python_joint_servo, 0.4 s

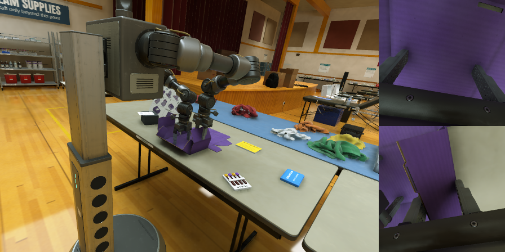R joints 86 18 -116 107 -60 -11 -7, 440 -120 901, 0 7 -100, 5 -100 -7, 44. L joints 69 1 -108 81 -69 -18 83, 437 25 815, 0 0 -100, 100 5 0, 106. Torso joints 845. Base. Camera -331 -813 1319, 66 67 -33, 74 -67 11
right.servo_j([1.494, 0.318, -2.030, 1.863, -1.052, -0.199, -0.121])
right.gripper.move(0.044)
left.servo_j([1.206, 0.023, -1.883, 1.417, -1.200, -0.311, 1.443])
left.gripper.move(0.106)
torso.move(0.845)
base.move(0.000, 0.000, 0.000)

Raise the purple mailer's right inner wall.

right.servo_j([1.499, 0.414, -2.052, 1.705, -1.011, -0.085, -0.355])
left.servo_j([1.189, 0.021, -1.897, 1.388, -1.176, -0.314, 1.414])
torso.move(0.844)
